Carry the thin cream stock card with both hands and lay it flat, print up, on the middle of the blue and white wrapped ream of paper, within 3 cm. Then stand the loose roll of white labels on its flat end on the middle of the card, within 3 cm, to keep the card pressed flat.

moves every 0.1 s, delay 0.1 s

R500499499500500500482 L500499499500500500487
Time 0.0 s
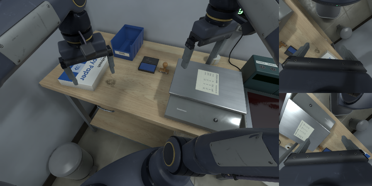C554 R551574334500600500409500458110e563535259 L465582324500600500409500458110e439534251

R502502500501499500500 L502501500500500499500
R506505502501497499465 L504503502501501497475
R512511505503494497500 L509507506502501494500
R519518509504491496470 L514511510502502491466
R526524512505488495500 L519515514503503487500
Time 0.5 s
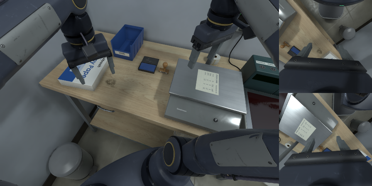C554 R556579337503600503413505451061e563535258 L469585327508600502409508460077e438534253

R531528515507486494479 L522517516504503485483
R533530516508485493500 L524518517504503484500
R533530516507484493479 L525518517504504484487
R533531516507484492500 L525519518504504484500
R533531517507484492481 L524518518504503484488
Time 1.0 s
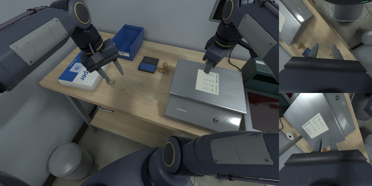C554 R574596346512598518432521430023e563535257 L483595337537593506413537468047e436537259

R533531517508484493500 L524518517504503483500
R533531517508484493492 L525517517504504483487
R532530516507485493500 L524517517504504483500
R529530515507486493500 L524517518504503483500
R523527511506489495500 L522516516504503485500
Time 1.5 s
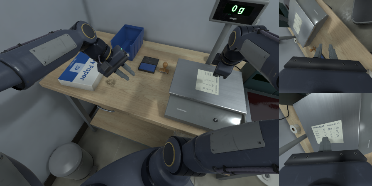C554 R591613355516593534457537418000e564535262 L496605347563577508426563476022e432543270

R518524508504492496500 L519514514503503487500
R510516504503495497500 L514509509502502490500
R504511501 L509506506502501492500
R501505499 L505502502
hold
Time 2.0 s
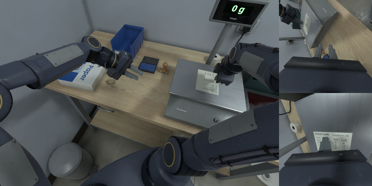C554 R596622358517590539466543416000e564535267 L503610352576565509437575481022e429549278

hold
L500500499
hold
hold
hold
R499498497 L499498497
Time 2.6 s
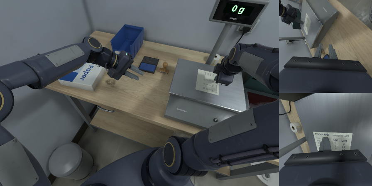C554 R596622358517590539466543416000e564535267 L503610352576565509437575481022e429549278

hold
hold
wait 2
R499500499
R499502499
R500504499
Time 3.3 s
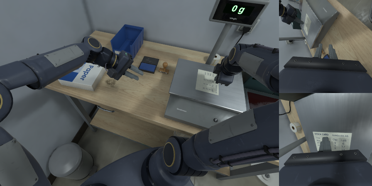C554 R596622357517590539466543416000e564535267 L503610352576565509437575481022e429549278

R500504499
R500504499
R500504498
R499504498
R499504498
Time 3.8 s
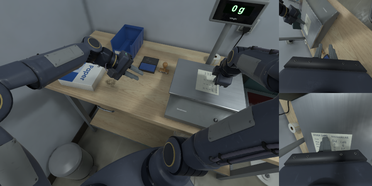C554 R596625357517591539466543416000e564534269 L503610352575565509437575481022e429549278

R500504499
R500505499
R500499499
hold
hold
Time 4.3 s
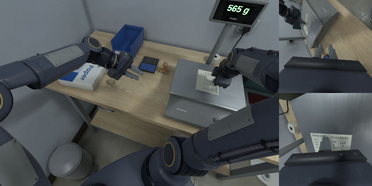C554 R596626357517590539466543416000e564534269 L503610352575565509437575481022e429549278

R499499498
hold
hold
hold
R500501498
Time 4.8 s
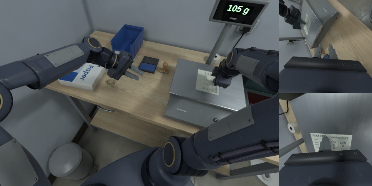C554 R596626357517590539466543416000e564534269 L503610352575565509437575481022e429549278

R499503499
R496503500 L502501500501500498500
R492503502 L506504502501501495500
R484503505 L511507505502502492500
R477503508 L515509509503503488500
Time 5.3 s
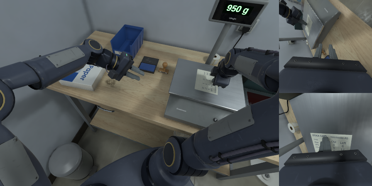C554 R594626359518590539466543416000e564535270 L506611353580560509442580483022e428551281

R472503510 L520512510503503485500
R469503512 L522514511504503483500
R467503512 L523514511504504482500
R467503513 L522514512504504482500
R468503512 L523514511505504481500
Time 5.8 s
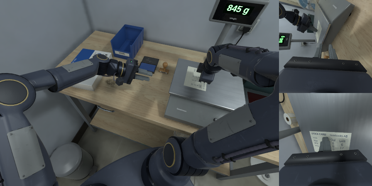C554 R579626365518590539466543416000e565535274 L518619360595532505468595492022e423570296

R467503512 L523514511505504481500
R467503513 L522512510504503484500
R468503512 L523511509503503486500
R471503511 L523508506502502489500
R474503509 L524506503501501493500
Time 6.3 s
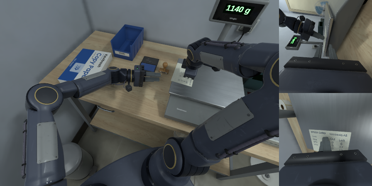C554 R564626371518590539466543416000e564535281 L531626365600504500496600499022e427594308

R479503508 L523502501501500496500
R486503505 L520500499
R491503503 L514499499
R494502501 L509499499500500500500
hold
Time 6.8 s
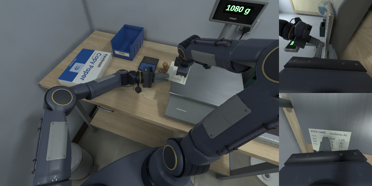C554 R558626374518590539466543416000e564536284 L540627366600500500500600500022e434598310

L500499499
hold
hold
L500499498500500500478
R497500500
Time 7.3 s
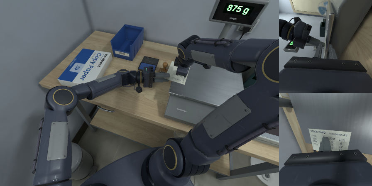C554 R558626374518590539466543416000e564536284 L541627365600500500500600500022e434598310

R497498500
R498494499500499501510 L499499499
R499487495501499501509
R499481491503498500520
R496478482506496500500
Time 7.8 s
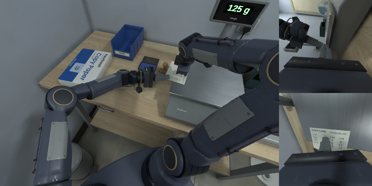C554 R557621372516590541467544416000e565535279 L541626365600500500500600500000e434598310

R493477473508493500530
R491478464511491500500 L500498498499499501500
R490481459513489501500 L500496498497498501500
R491483460513489501500 L500493497494496501500
R493486468512490500500 L501490497492494502500
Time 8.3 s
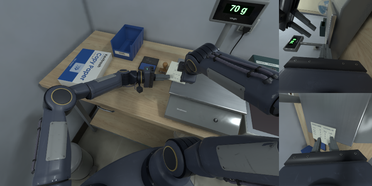C554 R553610354507579561481561423030e570540247 L541625365600501503499600495000e433596309

R497490479510492500500 L502487497490492502500
R500492487508493501500 L503486497488491502500
R504494496506494501500 L503486497488491503500
R506496501505495500500 L504486496488491503500
R507497502506496500500 L504486497488490503500
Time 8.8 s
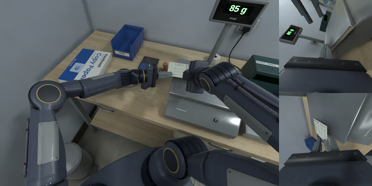C554 R553607349499570571489571430030e574548233 L543619364598508517496597476000e430588306

R507496502506496500500 L503487497489491502500
R507496502506495500500 L503487497488491502500
R507496503505495500500 L503487498488491502500
R507496502505496500500 L503489499489491503500
R506496502506496500500 L503492499491493502500
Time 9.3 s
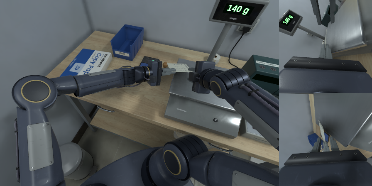C554 R558605351491562578495578438030e580554230 L545611363593518532499588453000e432574300

R506495502506496500500 L501494499493495501500
R506496503505496500500 L500497498496497501500
R505499505505496500500
R504502508504497500500
R501505512503498500500 L499500499
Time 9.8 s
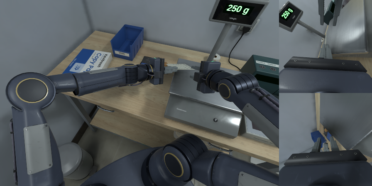C554 R561605354485554583499584445030e586558230 L546610363591521535500585448000e433571299

R498507515502498500500
R497509516
R497509515
R497507511
R498503506
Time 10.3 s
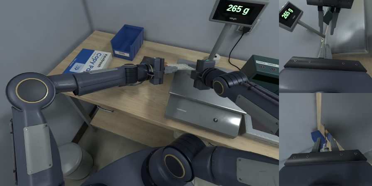C554 R560609362484553583500585447030e586551242 L546610363591521535500585448000e433570299

R499501501
hold
hold
R499499499500500500470
hold
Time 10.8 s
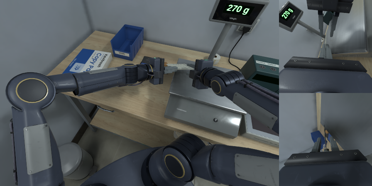C554 R560610363484553583500585447030e585550243 L546610364591521535500585448000e433570299

hold
hold
R500499499
hold
hold
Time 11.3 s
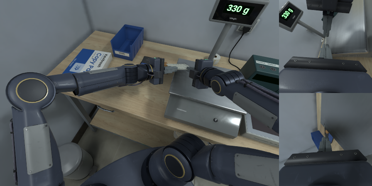C554 R560610363484552584500585447000e585550243 L546610364591521535500585448000e433570299

hold
R498499499 L498499498499500501500
R496497499 L496497498
R490495498500500500500 L490495498500499501500
R485494498501499500500 L485494497501498501500
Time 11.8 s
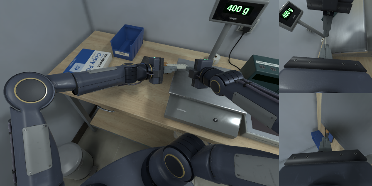C554 R558609363483552584500585447000e584549243 L544609363591522535500585447000e432569297

R477494499502497501500 L478494497501496502500
R472494499503495501500 L472494496502494502500
R465495499503494501500 L466494495503493502500
R459496500504492502500 L460495495504491502500
R454497500505490502500 L456497495504490503500
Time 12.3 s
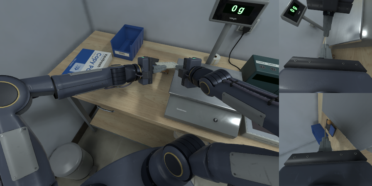C554 R541607364473547584503587452000e579545247 L527606362585523547503587452000e415570293

R453498500505489502500 L456498494504490503500
R452499501505489503500 L455499494505489503500e449552494
R451500501505488503500 L454500495505489502500e456549490
R453503502505488502500 L456503495505489502500e465536485
R452506502505488502500 L456505495505489502500e469529481
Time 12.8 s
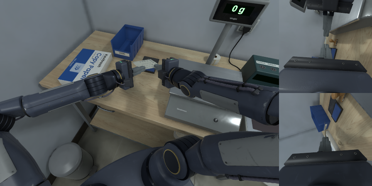C554 R516607365454539580508591460000e571537261 L503606360572523566508591460000e391592287

R451508502505487503500 L455508496505489502500e471528479
R453510502505488503500 L457510496504490502500e475526479
R452512503505487503500 L456512497504489502500e475528477
R452513503504487502500 L457514497504489502500e479526477
R451514503504487502500 L456515497505489502500
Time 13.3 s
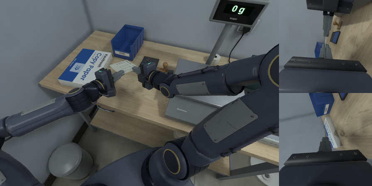C554 R490613367436530570512595470000e562536288 L478612359554520582511595470000e377607276

R452513503505487503500 L457514498505490502500
R452514503505487503500 L457514498504490502500
R451514503504487503500 L457515498504490502500e487528473
R453515503504488503500 L458515498504490502500e490531474
R457515503504489502500 L462515499504491502500
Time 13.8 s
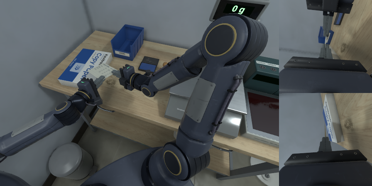C554 R464622369420522556513597481000e547543314 L454621359534514593513597481000e370622262

R462516502504490502500 L467516499504493502500
R466517502503491502500 L470517499503494502500
R472516501502493502500 L476517499502495501500
R478515501502494501500 L481515499502496501500
R485512500502496501500 L487513499502498501500
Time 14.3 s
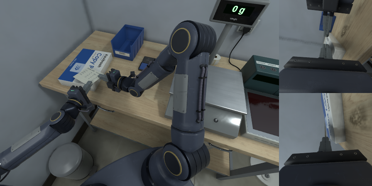C554 R447631371413517546512598487000e535553328 L439630359521510597512598487000e368635251

R491510500 L493510499501499501500
R494508500501498500500 L496508499
R496505500 L497505500500500500500
hold
R500500499500499500500
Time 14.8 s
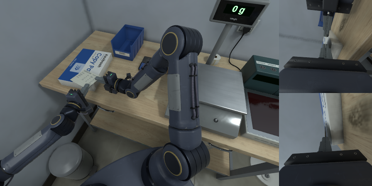C554 R444634371411515544512599489000e532557331 L435634360518509598511599489000e369639249

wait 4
L502499499
R501500499 L503499499
hold
R501499499 L502499499501502500500
hold
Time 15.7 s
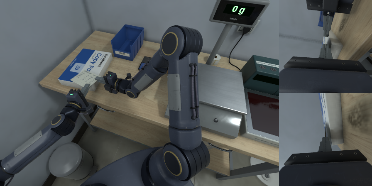C554 R444634371411515544512599489000e532557331 L436634360519509598511599489000e369639249

hold
R500500499500499500540 L501499499500500500540
R500500499500499500540 L501499499500500500540
R500500499500500500540 L501499500500501500540
R501499499500500500540 L501499500500501500540
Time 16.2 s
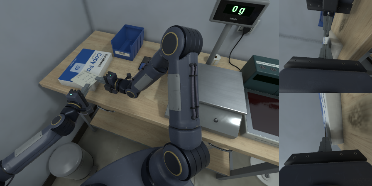C554 R444635371411516544512599489009e532557331 L436634360519509598511599489015e369639249

R501499499500500500540 L501499499500500500540
R501499500500500500540 L501499499500500500536
R500499499500500500527
hold
R501499499
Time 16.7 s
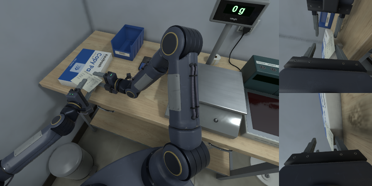C554 R444634371411516543512599488065e532557331 L436634360519509598511599489065e369639249

hold
R503499499 L500500497
R506499497 L500499493
R511499494 L499499487
R517497491 L497499480
R523494488 L495498476500500500483e496502477
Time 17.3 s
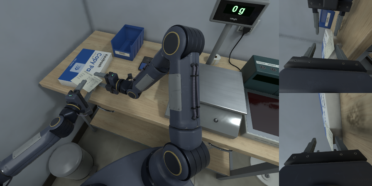C554 R447634369411516544512599488065e535556330 L435634356519509598511599489065e368639244

R528491486 L495495473
R529488486 L496489477499499500469
R525486488 L497483486497499500500
R520488491 L497481498494499501470
R514491493 L498482509491498501500
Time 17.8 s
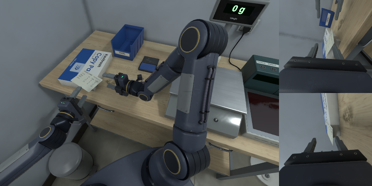C554 R461628363411516544512599488065e545548322 L433628346518512598512598485035e364627237

R508495496 L498488518488496501491
L498496524485495501500
R501499499 L497502527483495502492e511448532
L496505528482495502500
L496506527482494501495
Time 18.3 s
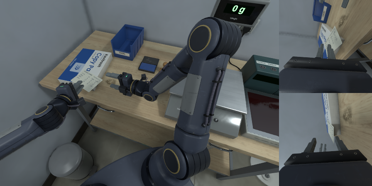C554 R464627362411516544512599488065e547547320 L431625357511538592511592461011e368599253

L496505527482494501500
L497506526482495502495e521476532
L497506524483495502500
L498509520485496501500
L499513515489497501500
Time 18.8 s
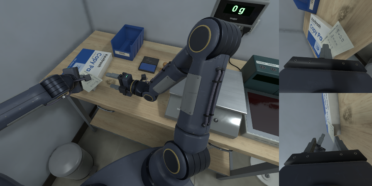C554 R464627362411516544512599488065e547547320 L429629372500565576514575435000e379586269

L499516509493498501500
L499516504496498500500
L499514501
L500510499
L500505499
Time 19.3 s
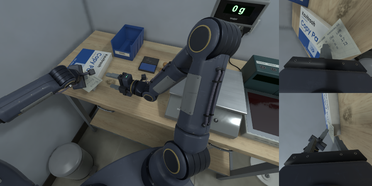C554 R464627361411516544512599488065e547547320 L428637376498573569516568428000e381589274

hold
hold
L500501499
L500503499
L500504499
L500499499
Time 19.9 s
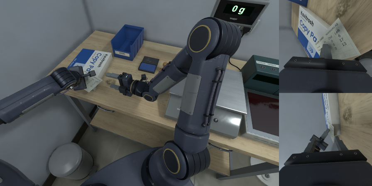C554 R464627362411516543512599488065e546547320 L428638376498572569516569429000e381589274

hold
hold
hold
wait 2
L500501503
R501499500 L498503507
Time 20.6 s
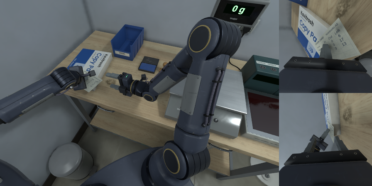C554 R464627361411516543512599488065e547547320 L428638376498572569516568429000e381589274

R505499504499502497500 L496503514
R509500510498504495509 L494503522
R514500515497506492500 L494503527
R519499520496508490517 L492503531
R524497523495510488500 L491503533
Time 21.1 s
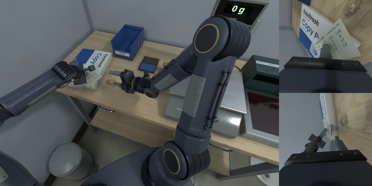C554 R469627368418527550521596483079e549544314 L425638388498573569516568429000e385592281

R527498524494511486510 L492503533e514515521
R528498525494511486500 L492503532e515517521
R528498524494511486508 L492503532
R529498524494512486500 L492503530
R529498523495512486503 L494503525
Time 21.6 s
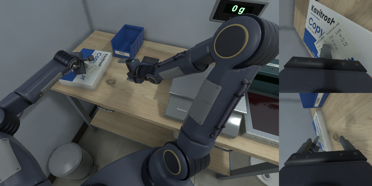C554 R484626382440552560539585466097e554539304 L421638405498573568516568428000e393598292

R529498522495511486500 L495503518
R530497521494511486500 L497503512
R531497521494512486500 L498503506
R532498521495512486500
R531498520495511487500
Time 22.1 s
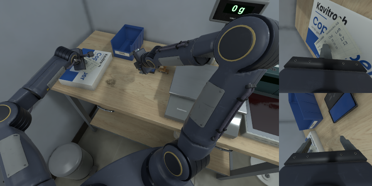C554 R501625393469571564550569448100e552538302 L419638410498573569516568429000e397599295

R532498519495511487500
R532498518495512486500
R532497518495512486500 L500503501
R533497518495512486500
R534497517495512486500
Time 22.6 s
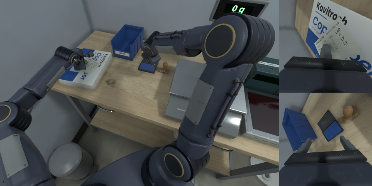C554 R517624403498580560552552432100e548539305 L420638410498573569516568429000e397599295

R534497516495511486500
R534497515496512486500
R534498514496512486500
R533497514496511486500
R536498513495512486500
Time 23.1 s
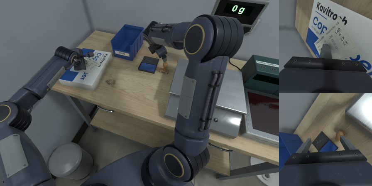C554 R537623412535581547546529416100e540544316 L420638410498573569516568429000e397599295

R534498512496511486500
R535497512496511486500
R535497511496512486500
R535498510496512486500
R535498510496511486500
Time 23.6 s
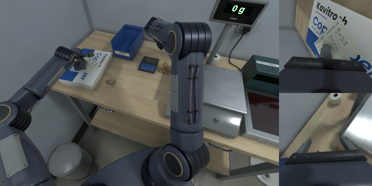C554 R556622418563572530531511406100e532554328 L420638410498573569516568429000e397599295

R536499510496510486500
R539499509496509488500
R542501509497507491500
R545502510498505493500
R547505509
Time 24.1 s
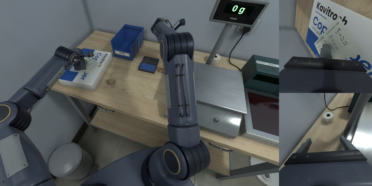C554 R578623424579559514518500402100e533567340 L420638410498573569516568429000e397599295

R549507508
R552509506501500499500
R551512504
R549514499
R545515496
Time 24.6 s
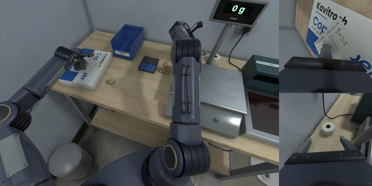C554 R605629427580558514517500401100e545574344 L419638410498573569516568429000e397599295

R538515494
R529513494
R519509494
R512505495
R505501497
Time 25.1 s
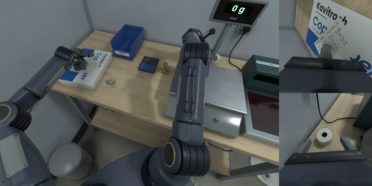C554 R620635424580558514517500401100e551577344 L419638410498573569516568429000e397599295

hold
R499499499
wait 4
R498499500
hold
hold
